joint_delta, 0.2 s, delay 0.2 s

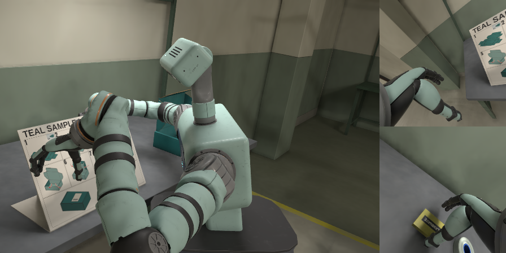R joints 17 77 1 102 72 -92 100, 515 -532 838, 9 8 -99, 61 -79 0, 74, tips 13 -4 104, 18 83 105, 3 82 105. L joints 64 78 -6 135 122 -117 102, 439 220 1052, 5 -15 -99, -99 10 -6, 75, tips 13 5 104, 18 -83 106, 3 -83 106. Torso joints 154. Base. Camera 284 960 1441, -15 -93 -32, -98 12 14

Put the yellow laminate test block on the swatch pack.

R495480486493468521495501i500500500m500500500 Lt500500500i500500500 B500500500
